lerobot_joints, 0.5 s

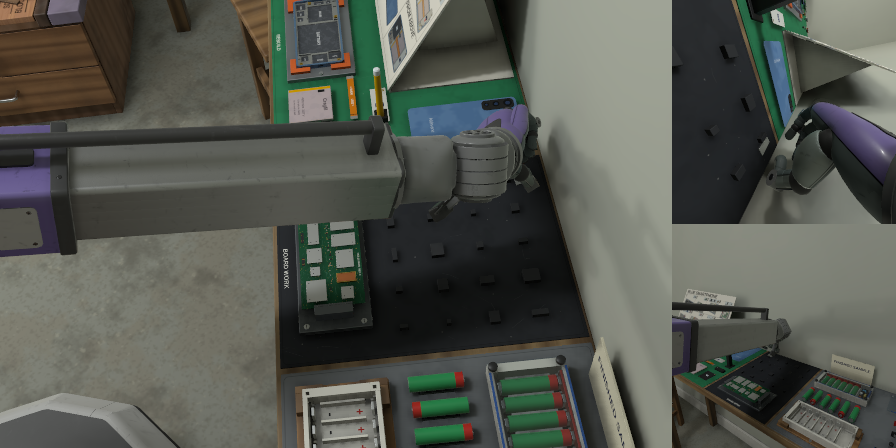R joints 5 75 308 53 -50 -128, 933 33 29, 61 -4 -79, 11 99 3, 12, tips 17 26 104, 17 70 106, 6 36 87, -9 31 78, -18 32 70. Torso joints 698. Base. Camera 553 -608 908, 10 58 -81, 95 -30 -10
{"j1.pos": 5.4, "j2.pos": 75.2, "j3.pos": 308.1, "j4.pos": 52.9, "j5.pos": -50.3, "j6.pos": -128.1, "grip.pos": 12, "thumb_x.pos": 17.2, "thumb_y.pos": 26.3, "thumb_z.pos": 103.9, "index_x.pos": 17.2, "index_y.pos": 69.5, "index_z.pos": 105.8, "middle_x.pos": 6.3, "middle_y.pos": 36.2, "middle_z.pos": 86.6, "ring_x.pos": -8.6, "ring_y.pos": 31.2, "ring_z.pos": 78.2, "little_x.pos": -18.4, "little_y.pos": 32.2, "little_z.pos": 70.0, "t1.pos": 698.4, "forward.pos": 0.0, "left.pos": 0.0, "turn_left.pos": 0.0}

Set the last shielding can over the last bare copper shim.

{"j1.pos": 5.5, "j2.pos": 74.7, "j3.pos": 309.9, "j4.pos": 53.9, "j5.pos": -50.0, "j6.pos": -129.3, "grip.pos": 13, "thumb_x.pos": 17.2, "thumb_y.pos": 26.2, "thumb_z.pos": 104.0, "index_x.pos": 16.9, "index_y.pos": 69.6, "index_z.pos": 105.9, "middle_x.pos": 6.2, "middle_y.pos": 36.3, "middle_z.pos": 86.7, "ring_x.pos": -8.7, "ring_y.pos": 31.6, "ring_z.pos": 77.1, "little_x.pos": -17.6, "little_y.pos": 32.2, "little_z.pos": 69.5, "t1.pos": 698.4, "forward.pos": 0.0, "left.pos": 0.0, "turn_left.pos": 0.0}
